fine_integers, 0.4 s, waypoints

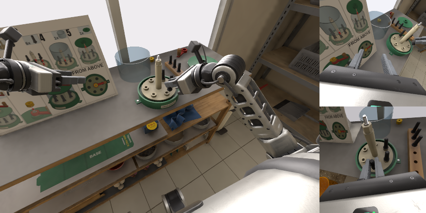R 454 -213 99, 72 36 -60, 45 -89 0, 12. L 532 83 156, 52 -63 -57, -77 -64 0, 52. Base. Head -23 49. Camera 112 -30 415, 60 -25 -76, -39 -92 0
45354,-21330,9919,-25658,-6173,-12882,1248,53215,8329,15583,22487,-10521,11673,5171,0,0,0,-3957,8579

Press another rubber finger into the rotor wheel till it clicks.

46127,-20486,9495,-25548,-6370,-12860,7,53251,8289,15550,22485,-10523,11670,5171,-20,0,1,-3957,8580
